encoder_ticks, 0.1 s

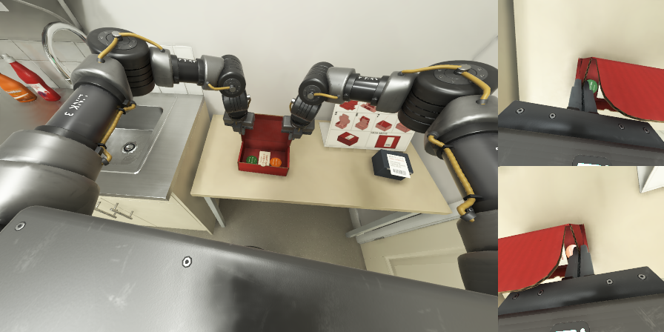R joints 92 9 -106 79 -69 -11 -23, 627 -81 179, 30 1 -95, 6 -100 0, 2. L joints 94 16 -109 87 -67 -11 -22, 620 133 180, 30 -1 -95, -4 -100 0, 2. Torso joints 799. Base. Camera 119 12 701, 53 10 -84, 18 -98 0
3097,2151,846,2952,1265,1922,1786,2,3120,2232,811,3036,1291,1921,1802,2,799,0,0,2048

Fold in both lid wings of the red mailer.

3079,2146,838,3037,1261,1784,1933,0,3100,2242,801,3118,1301,1778,1918,0,799,0,0,2048
